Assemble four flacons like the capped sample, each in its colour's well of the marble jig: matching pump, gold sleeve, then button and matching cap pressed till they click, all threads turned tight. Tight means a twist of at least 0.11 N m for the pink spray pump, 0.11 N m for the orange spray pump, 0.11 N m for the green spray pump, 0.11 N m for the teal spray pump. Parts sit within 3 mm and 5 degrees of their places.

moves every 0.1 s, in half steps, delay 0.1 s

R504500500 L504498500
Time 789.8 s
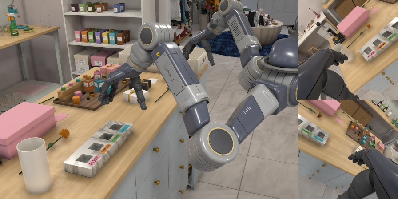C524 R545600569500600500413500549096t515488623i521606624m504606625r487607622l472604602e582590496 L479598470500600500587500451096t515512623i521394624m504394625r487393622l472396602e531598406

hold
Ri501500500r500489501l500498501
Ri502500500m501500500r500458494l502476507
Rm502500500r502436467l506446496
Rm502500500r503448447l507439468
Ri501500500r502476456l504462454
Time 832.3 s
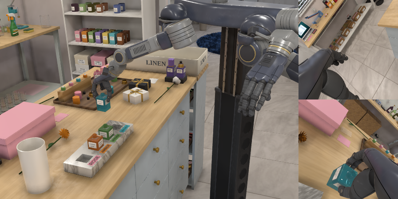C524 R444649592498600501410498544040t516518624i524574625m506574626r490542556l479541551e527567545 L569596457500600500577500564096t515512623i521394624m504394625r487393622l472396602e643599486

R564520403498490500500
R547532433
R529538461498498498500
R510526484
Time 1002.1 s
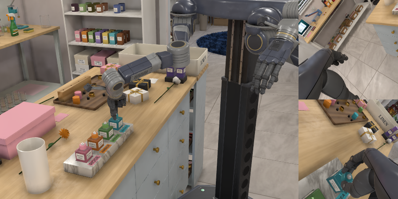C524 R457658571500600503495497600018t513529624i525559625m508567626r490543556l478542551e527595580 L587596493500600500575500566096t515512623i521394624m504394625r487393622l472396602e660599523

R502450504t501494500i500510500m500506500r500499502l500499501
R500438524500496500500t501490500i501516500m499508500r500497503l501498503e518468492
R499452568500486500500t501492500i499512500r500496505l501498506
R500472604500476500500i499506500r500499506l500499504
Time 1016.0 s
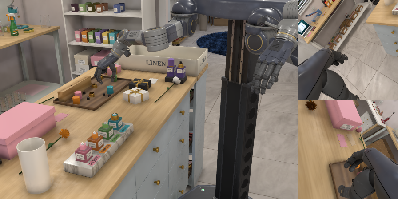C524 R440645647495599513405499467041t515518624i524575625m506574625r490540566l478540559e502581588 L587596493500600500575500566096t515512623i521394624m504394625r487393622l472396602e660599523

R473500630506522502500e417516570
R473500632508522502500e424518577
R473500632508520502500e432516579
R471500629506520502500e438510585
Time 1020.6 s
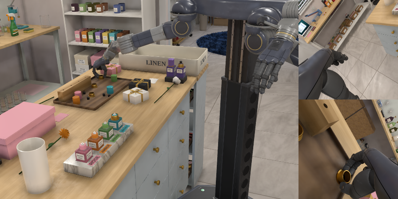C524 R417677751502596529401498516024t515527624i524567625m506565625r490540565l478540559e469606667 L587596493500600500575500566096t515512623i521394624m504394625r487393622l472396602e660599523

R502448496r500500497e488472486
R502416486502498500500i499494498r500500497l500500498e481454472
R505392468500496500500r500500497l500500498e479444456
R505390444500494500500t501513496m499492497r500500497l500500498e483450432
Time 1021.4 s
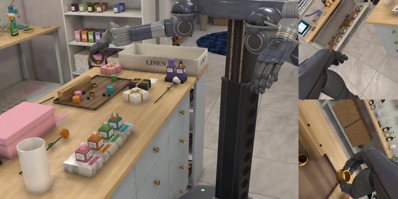C524 R419645729499595530400497507023t515527624i524566625m506564625r490541558l478541553e465589640 L587596493500600500575500566096t515512623i521394624m504394625r487393622l472396602e660599523

R511490368500480498500e530494389
R513498366500478498500r499501499l500500499e538496397
R513500366498476498500e546498401
R513502368498476500500e554500405
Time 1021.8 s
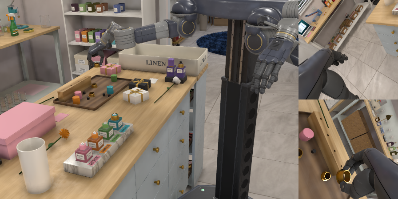C524 R421643704495595530400497493023t515527624i524566625m506564625r490541557l478542552e471588622 L587596493500600500575500566096t515512623i521394624m504394625r487393622l472396602e660599523

R511500370498474500500r500502499e560500411
R511500370500472498500e566494417
R511502370500472498500e569494425
R511500370498472500500e575494429
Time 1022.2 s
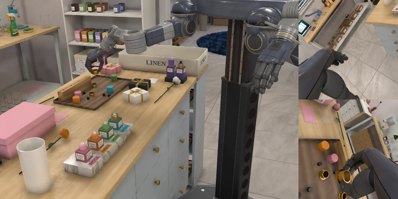C524 R423643674490595529404498473023t515527624i524566625m506564625r490543556l478542551e484587602 L587596493500600500575500566096t515512623i521394624m504394625r487393622l472396602e660599523

R511498370498472500500e577498439
R511500370498472500500e577498449
R510502372500472500500e575494457
R508500372500470500500e573492463
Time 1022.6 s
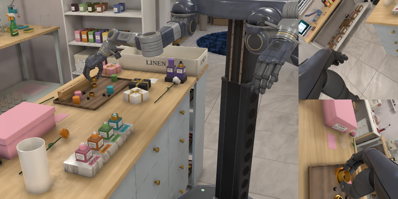C524 R425643644484595525412498453023t515527624i524566625m506564625r490543555l478542551e502587588 L587596493500600500575500566096t515512623i521394624m504394625r487393622l472396602e660599523

R508498372498470498500e567498471
R508498372498470500500e562494477
R508502372498472500500e558494481
R508500372498472500500e548494487
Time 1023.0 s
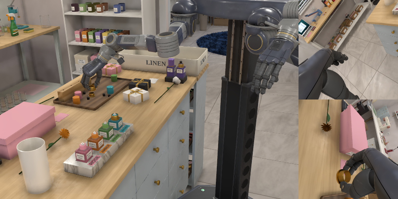C524 R427643615479595521425498434023t515527624i524566625m506564625r490543555l478542551e517585581 L587596492500600500575500566096t515512623i521394624m504394625r487393622l472396602e660599523

R510498372500472500500t500513497e542498491
R508498372500472500500e536498493
R508500372498474500500e522500496
R508498372498474500500e514504498
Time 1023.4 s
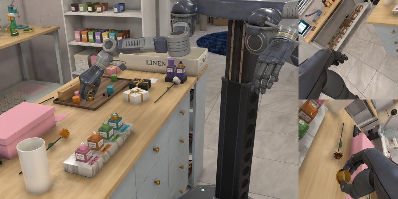C524 R429643585475595516440498420023t515527624i524566625m506564625r490543555l478542551e527584579 L587596493500600500575500566096t515512623i521394624m504394625r487393622l472396602e660599523

R508500372500476500500e508506500
R510500372498478500500e500502500
R510500372498478500500e492506502
R508498372498478500500e476508504
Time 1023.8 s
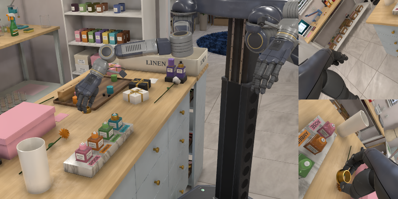C524 R431643555473596511456498410023t515527624i524566625m506564625r490543555l478542551e529585579 L587596493500600500575500566096t515512623i521394624m504394625r487393622l472396602e660599523

R508498372498480502500e468508505
R506500380498484502500e458514509
R506504390498488500500e448512515
R506514410498490500500
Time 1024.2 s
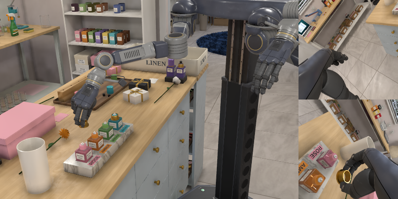C524 R433643523471596507471498404023t515527624i524566625m506564625r490543555l478542551e520587581 L587596492500600500575500566096t515512623i521394624m504394625r487393622l472396602e660599523

R503530448498494500500
R500538482
R500524498
hold
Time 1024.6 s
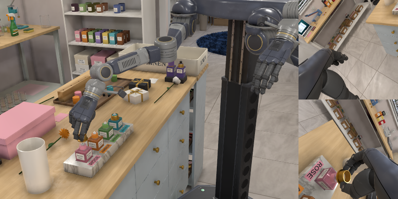C524 R434650512471596506475498403023t515527624i524566625m506564625r490543555l478542551e513592583 L587596493500600500575500566096t515512623i521394624m504394625r487393622l472396602e660599523

hold
hold
hold
hold
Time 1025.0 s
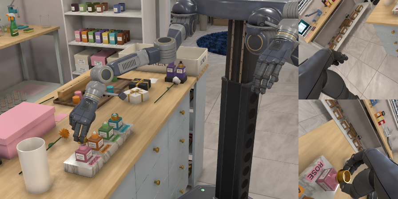C524 R434650512471596505475498403023t515527624i524566625m506564625r490543555l478542551e513592583 L587596493500600500575500566096t515512623i521394624m504394625r487393622l472396602e660599523

R498498508
R498498508
hold
hold
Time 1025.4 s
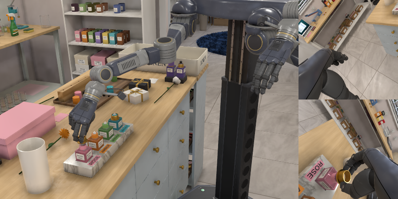C524 R434650513471596505474498403023t515527624i524566625m506564625r490543555l478542551e513592583 L587596493500600500575500566096t515512623i521394624m504394625r487393622l472396602e660599523

R500506504500498498500
R500516504500498496500
R500516506
R500510506
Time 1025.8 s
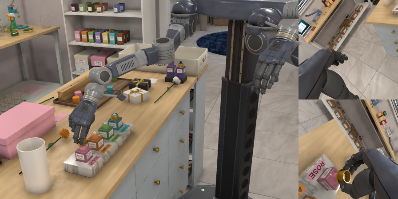C524 R434653513473596505475498403023t515527624i524566625m506564625r490543555l478542551e511592584 L587596493500600500575500566096t515512623i521394624m504394625r487393622l472396602e660599523

R500506504
R502506504
R502504504
hold
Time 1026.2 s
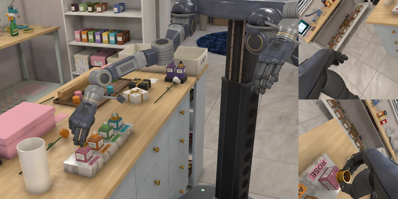C524 R434655513473596505475498403023t515527624i524566625m506564625r490543555l478542551e511594584 L587596493500600500575500566096t515512623i521394624m504394625r487393622l472396602e660599523

hold
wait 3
R504498504
hold
hold
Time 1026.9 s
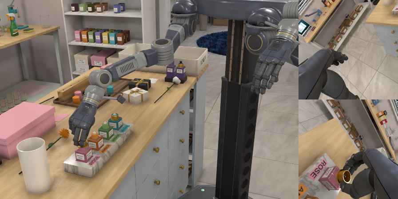C524 R434655513473596505475498403023t515527624i524566625m506564625r490543555l478542551e511594584 L587596493500600500575500566096t515512623i521394624m504394625r487393622l472396602e660599523

hold
R502508504
R502516504
R502516504
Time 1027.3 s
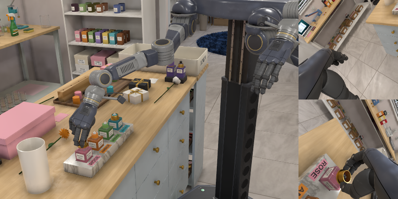C524 R434655513473596505475498403023t514527624i524566625m506564625r490543555l478542551e511594584 L587596493500600500575500566096t515512623i521394624m504394625r487393622l472396602e660599523

R500510504
R500504504
hold
hold
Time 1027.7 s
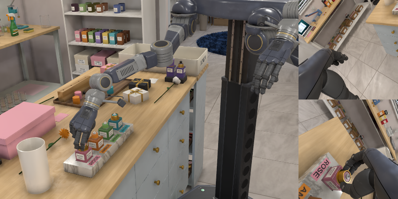C524 R434658513473596505475498403023t514527624i524566625m506564625r490543555l478542551e510596585 L587596493500600500575500566096t515512623i521394624m504394625r487393622l472396602e660599523

R502498504t501510498i500496499m500495498
R502496504t500503500i500499500m500498500
R502494504t500499500i500501500m500501500
R502488504t500498500i500502500m500502500
R500460504t500497500i500504500m500503500
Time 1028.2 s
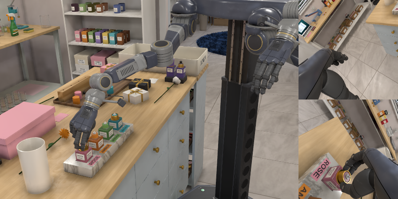C524 R434658513473596505475498403025t514526625i524566625m506565626r490543555l478542551e510596585 L587596493500600500575500566096t515512623i521394624m504394625r487393622l472396602e660599523

R500434510500502500500t500496500i500505500m500504500
R497442544500506498500t500494500i500506500m500508500r500498504l501499504e532466483
R492464582500510498500t501495500l500499503e548470481
R490482608500514496500t501497500r500498507l501498506e546476485
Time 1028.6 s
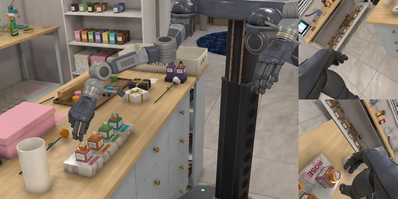C524 R433648516473596506473498404034t514522625i524572625m506570626r490543556l478541552e515590582 L587596492500600500575500566096t515512623i521394624m504394625r487393622l472396602e660599523

R486492624498518496500l500499503e532480489
R483498634498522494500r500500502l500500503
R483500638498526494500r500500502l500500502
R483500638498528494500r500500502l501499502e500494500
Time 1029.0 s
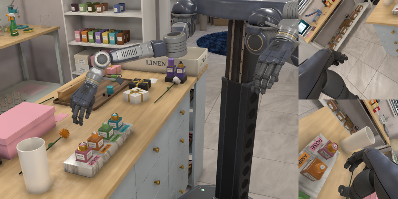C524 R431645542477597507461498408040t515519625i524574625m506575625r490541563l478540557e524585579 L587596493500600500575500566096t515512623i521394624m504394625r487393622l472396602e660599523

R483498636498530494500l501499502e490490502
R481498636498532494500r500500502e480490504
R483502636496532494500e474490505
R483498636496534494500r500499501e464492509
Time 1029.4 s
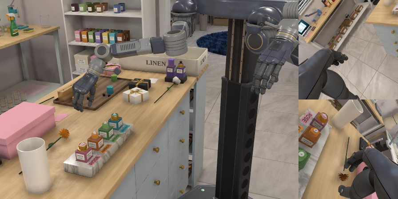C524 R427645571484598510441498419040t515519625i524574625m506575625r490541565l479539559e523583580 L587596493500600500575500566096t515512623i521394624m504394625r487393622l472396602e660600523

R483498636496534494500e458494511
R483500638494534494500e448496517
R483500636494534496500e440498523
R483500636494534496500e437496527
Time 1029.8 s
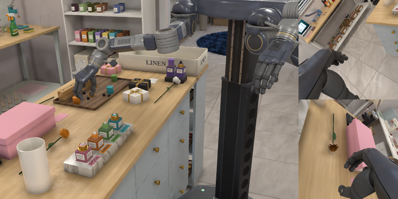C524 R423645601490599509422498438040t515519625i524574625m506575625r490540566l479539559e513582582 L587596493500600500575500566096t515512623i521394624m504394625r487393622l472396602e660599523

R483500636494532496500e431500533
R485500636494532496500e427500543
R485500636494530498500e423498553
R485500636494528498500e423502559
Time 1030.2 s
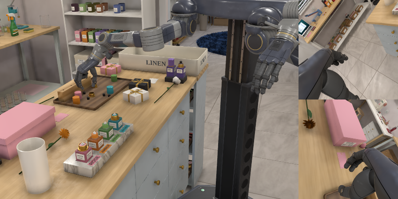C524 R419645634496600505408498462040t515519625i524574625m506575625r490540566l479539559e494581593 L587596493500600500575500566096t515512623i521394624m504394625r487393622l472396602e660600523

R483504636496528498500e425508567
R485516634496524498500e428510577
R485534630496522500500e432520585
R488554614496518500500e444536583
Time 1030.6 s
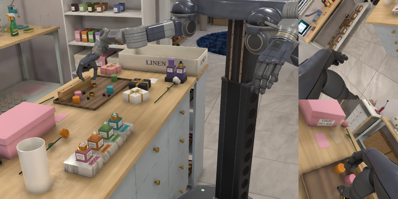C524 R416647660498600502402498479040t515519625i524574625m506575625r490540566l479539559e481582605 L587596493500600500575500566096t515512623i521394624m504394625r487393622l472396602e660600523

R492580590498512500500e461548571
R495586560500508502500e477550554
R497576530500504502500e491542530
R500550510e498530516
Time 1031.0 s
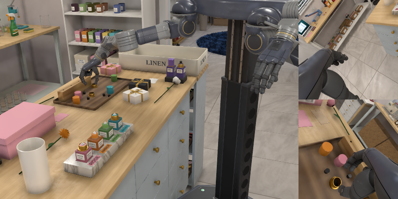C524 R414663680498600500401498489041t515519625i524574625m506575625r490540566l479539559e472591621 L587596493500600500575500566096t515512623i521394624m504394625r487393622l472396602e660599523

R502520502
hold
hold
R502500500
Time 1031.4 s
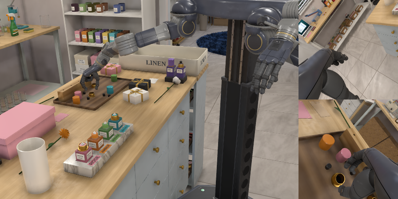C524 R413669681498600500401498490041t515519625i524574625m506575625r490540566l479539559e471595623 L587596493500600500575500566096t515512623i521394624m504394625r487393622l472396602e660599523

R502502500
R500518502
R500532502
R502534502
